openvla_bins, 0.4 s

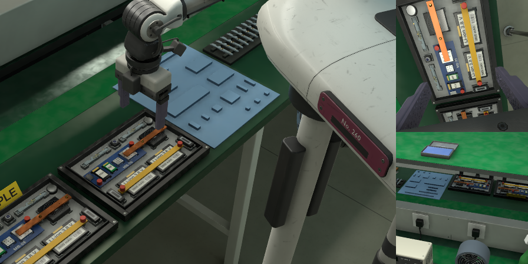R -117 -42 1342, -8 74 67, 77 47 -43, 90. Base. Camera 1040, 7 -74 -67

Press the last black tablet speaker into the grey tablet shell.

82 142 89 128 128 128 255 128 128 128
